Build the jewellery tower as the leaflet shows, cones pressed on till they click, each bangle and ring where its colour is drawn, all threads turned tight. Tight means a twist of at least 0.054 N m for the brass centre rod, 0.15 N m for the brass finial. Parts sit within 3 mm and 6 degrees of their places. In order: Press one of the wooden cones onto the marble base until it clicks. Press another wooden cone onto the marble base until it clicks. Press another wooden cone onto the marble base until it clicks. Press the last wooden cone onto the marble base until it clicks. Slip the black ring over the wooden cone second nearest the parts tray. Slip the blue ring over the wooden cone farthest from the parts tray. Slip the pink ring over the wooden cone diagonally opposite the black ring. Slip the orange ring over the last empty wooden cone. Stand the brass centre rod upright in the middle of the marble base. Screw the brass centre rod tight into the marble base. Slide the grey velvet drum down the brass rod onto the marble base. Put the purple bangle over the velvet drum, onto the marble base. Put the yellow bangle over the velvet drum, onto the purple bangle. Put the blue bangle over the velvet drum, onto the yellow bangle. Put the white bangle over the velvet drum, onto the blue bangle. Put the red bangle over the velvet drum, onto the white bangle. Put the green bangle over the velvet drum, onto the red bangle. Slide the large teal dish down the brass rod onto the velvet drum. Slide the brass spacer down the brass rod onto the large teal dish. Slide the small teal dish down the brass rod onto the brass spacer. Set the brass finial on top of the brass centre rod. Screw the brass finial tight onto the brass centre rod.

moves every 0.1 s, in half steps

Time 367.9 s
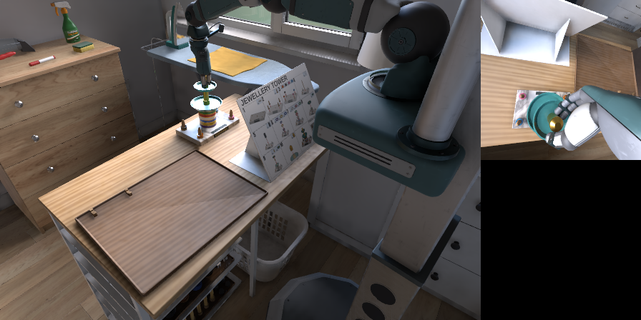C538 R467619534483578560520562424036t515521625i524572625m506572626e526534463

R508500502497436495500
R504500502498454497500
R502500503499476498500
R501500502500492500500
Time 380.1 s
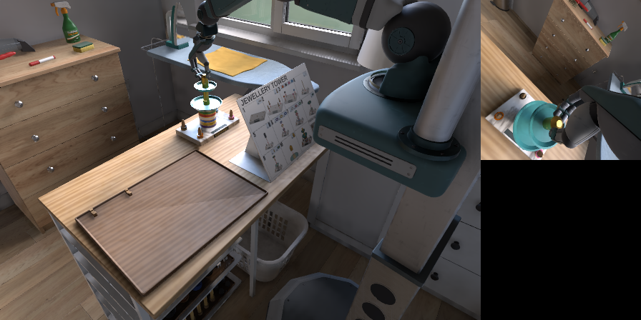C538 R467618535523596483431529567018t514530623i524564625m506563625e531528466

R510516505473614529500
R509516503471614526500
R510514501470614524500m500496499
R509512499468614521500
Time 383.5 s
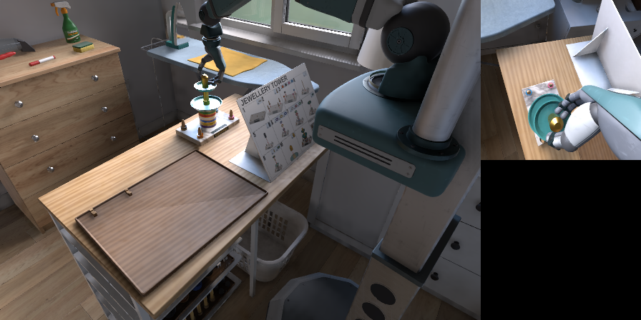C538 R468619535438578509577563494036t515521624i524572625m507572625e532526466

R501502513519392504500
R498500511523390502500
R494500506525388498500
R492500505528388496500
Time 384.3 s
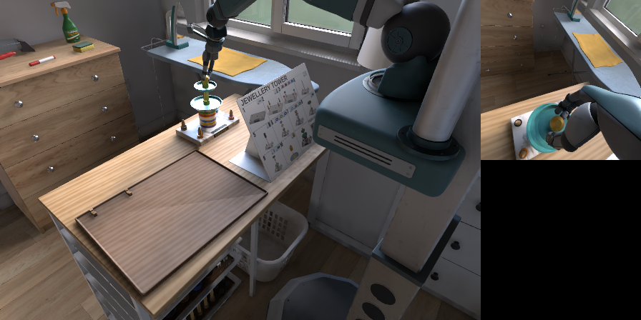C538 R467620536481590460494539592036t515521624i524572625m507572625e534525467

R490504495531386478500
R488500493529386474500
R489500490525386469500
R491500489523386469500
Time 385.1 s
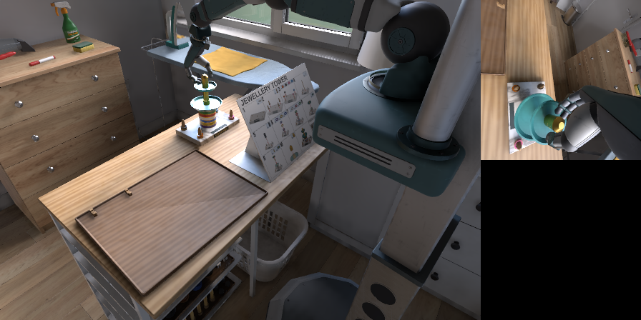C538 R467619535543587525410544501036t515521624i524572625m507572625e528533464

R501500490506382468500
R505498492502382470500
R509498492499384472500
R510498494498386475500
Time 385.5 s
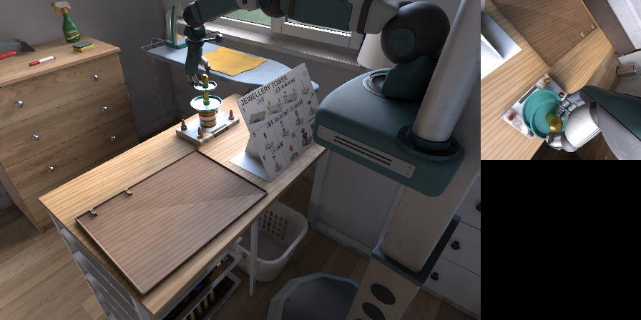C538 R467619534525577558449562440036t515521624i524572625m507572625e526536463

R512500497496386479500
R513498501494388483500
R514500503494402487500
R509500503495416492500
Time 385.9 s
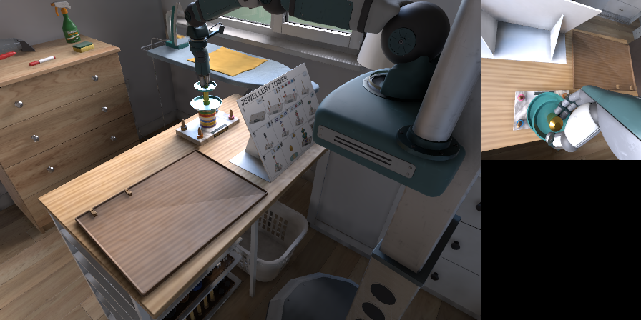C538 R467619534486578561514562423036t515521624i524572625m507572625e526534463

R507500503497436495500
R504500502498454497500
R504500502499476498500
R501500502500492500500
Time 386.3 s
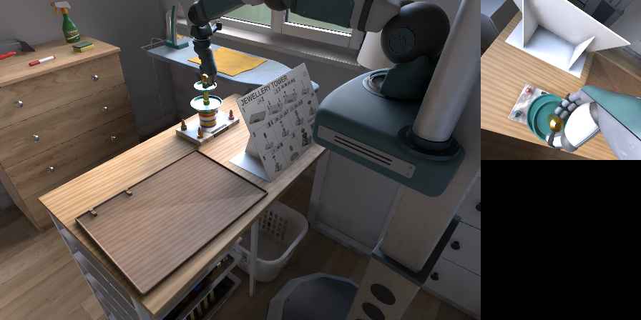C538 R468619534469580551542560432036t515521624i524572625m507572625e528533464

R500500500
hold
hold
Rt500504500i500496500m500495500
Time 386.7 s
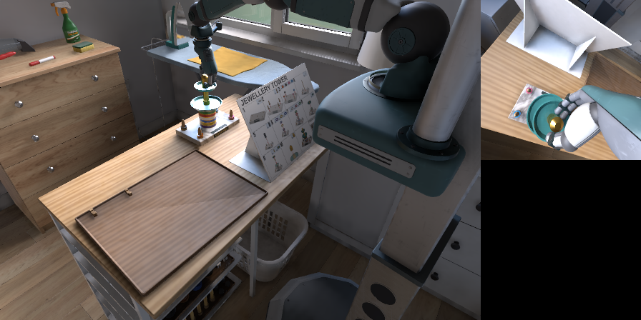C538 R468619534468580551542560432036t515521624i524572625m507572625e528532464

hold
Ri500496500m500495500
Rt500503500i500496500m499500500
Rt500503500i500496500
R500500500t500503500i500498500
Rt500503500i500501500
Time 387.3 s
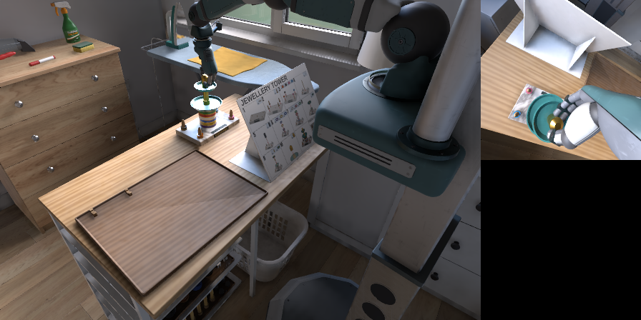C538 R468619534468580551542560432026t515526624i524567626m506569625e528532464

Rt500501500i499498500m500498500
Rt500505499i499495499m500496499
Rt500506499i499494499
R500500500500502500500t500508498m500496498
R499500498500516500500t500509498i499495499m500495498
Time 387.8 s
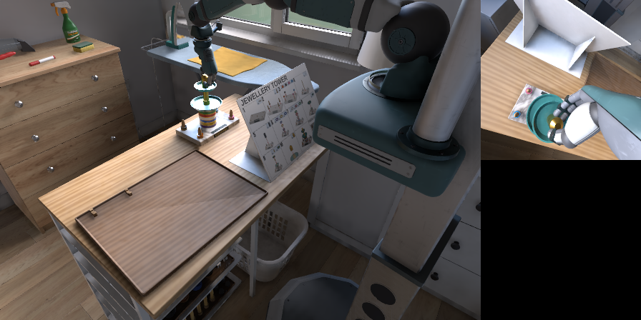C538 R468619534469580552541560431024t515527624i524566626m506567625e528532464

R496500498501532502500t501511497i499494498m500494498
R493500497502552503500
R491500497504572507500t502512497i499493498m500493498
R489500498506592510500t503514496i499493498m500492497
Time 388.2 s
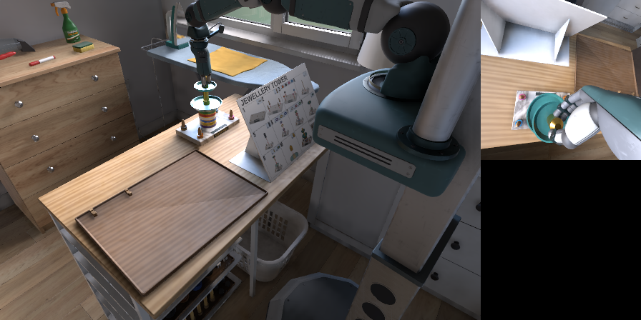C538 R467619534491578562507562422023t514527624i524565625m506567625e526534463

R487498499507606515500t503513497i499494499m500493498
R488500503506612520500t503515496i499493498m500492497
R487500506505616523500t503516495i499492498m500491496
R491500508503616527500t504518495m499490496
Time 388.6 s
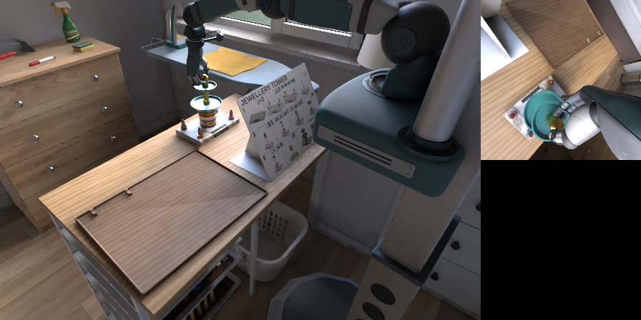C538 R467619534530578554442560446023t513528624i524564625m507568626e526537463

R493500512501616531500
R498500511497618533500t506517495
R503504512494618535500
R505508511489618535500t506516495i498491497m500495498
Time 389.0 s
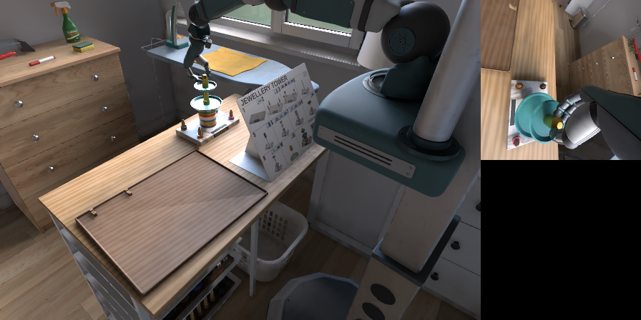C538 R467619535543588519410541511019t513530623i524565625m506564624e528533464

R506510510485616536500
R506512510481616534500
R508514509478616533500
R509514506475616531500
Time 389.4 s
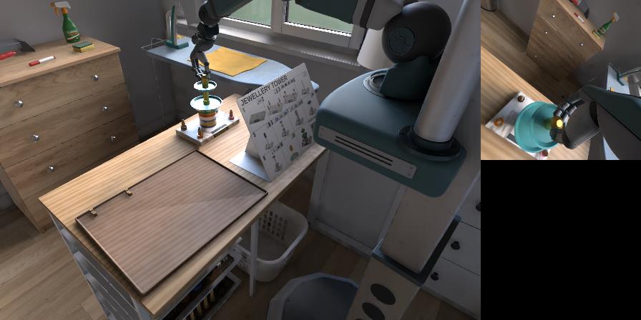C538 R467618535518596478438529573018t513531623i524564625m506564624e531528466

R510516505473616529500
R511516502471614526500
R512514500468614521500
R511512498466614517500
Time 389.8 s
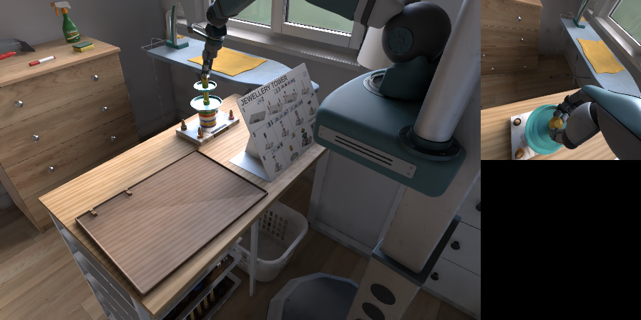C538 R468618536474588461504542591019t513530623i524563624m506564623e534524467

R511510498466614514500t507515496i499493498
R510508494466614510500
R509508492467612504500t509517495i499495499m500493499
R507508488472600501500
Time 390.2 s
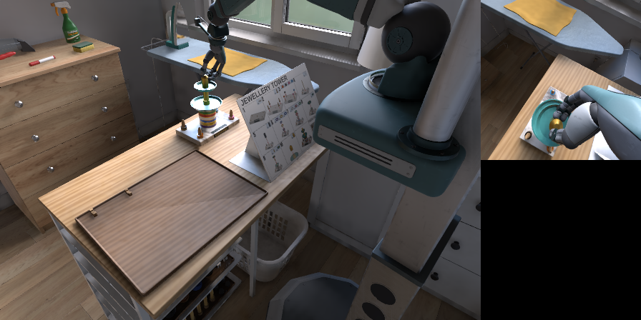C538 R469618536441578478560561552020t513528624i523560624m507567624e534523467

R503508486478584500500t509518495i499498500m499491498
R500508488484564498500
R498508489488546496500
R498508489491526497500t503515495m499489496
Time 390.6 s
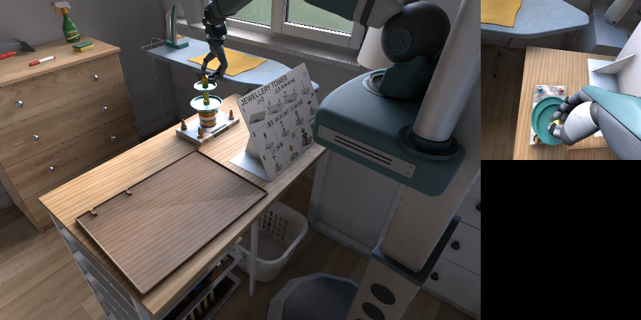C538 R469618537436576497575564517011t523536622i523559624m507566625e533524467

Rt495509497i500498499m499492497
Rt493500500i500501500m500495499
Rt493495501i501503500m500497499
Ri501503501
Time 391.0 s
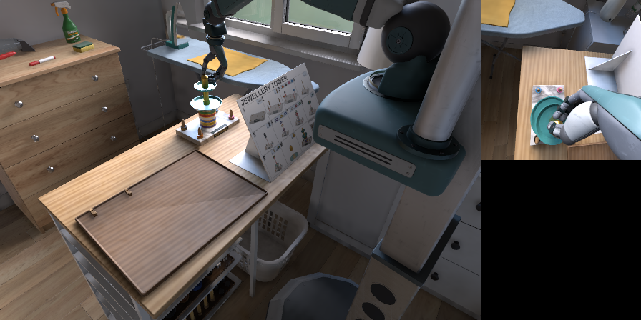C538 R469618537436577497576564515012t522536622i523560624m507566625e533525467

R497500492t493494502i501505501m499500500
R498494497t493490502i500508501m499503500
R498494497t493487502i500510501m500506500
R501498497500500500500t496490501
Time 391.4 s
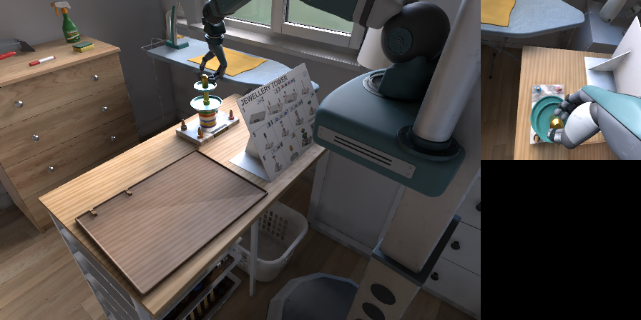C538 R468617536436577497576563515030t516525624i524569625m506571625e533525467

Rt499494500m500503500
Rt500498500i500502500
hold
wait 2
R500500500
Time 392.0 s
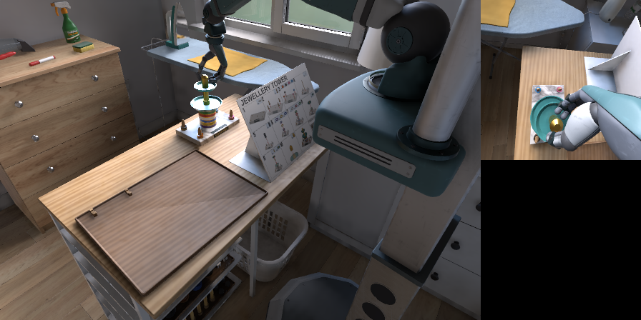C538 R469617536436577497576564515036t515521624i524572625m506572625e533524467

R500500500500498500500
R499500498502486499500
R499502498504470500500
R499502503507452500500
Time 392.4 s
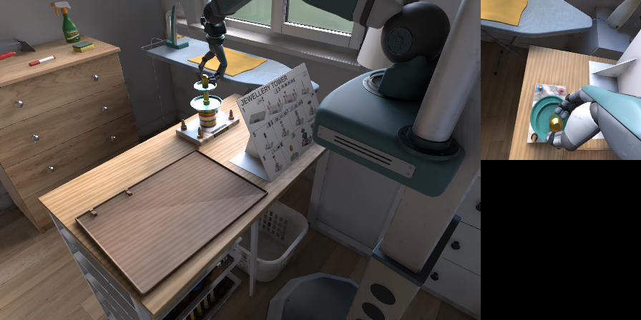C538 R469618536437577489573563527036t515521624i524572626m506572625e533524467

R499502506516436502500
R497502507524420504500
R493500504535410503500
R492500503544404502500
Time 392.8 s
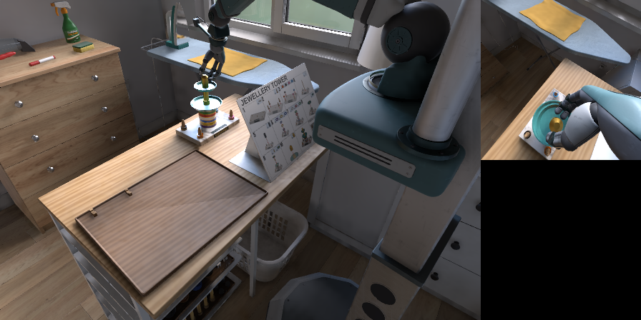C538 R468618536448580470542554573036t515521624i524572626m506572625e535521467

R492502498548404497500
R492504495550404492500
R491504494551406486500
R493504493548408479500
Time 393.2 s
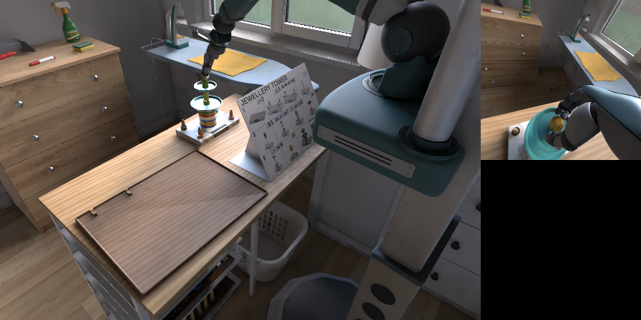C538 R468619535475593474483522596036t515521624i524572625m506572625e535515465

R491502494543408470500
R491502494537410465500
R490502492534410461500
R490500492533408459500
